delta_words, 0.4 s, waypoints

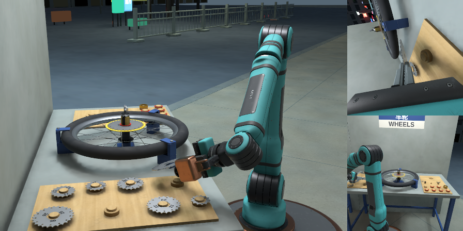R 32 507 1201, -75 37 55, 30 93 -22, 2. Camera 601, 0 28 96, 100 0 0

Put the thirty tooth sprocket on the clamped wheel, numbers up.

R left 69 up 83 away 96 tipaway 4 cw 15 tipleft 4 close 1
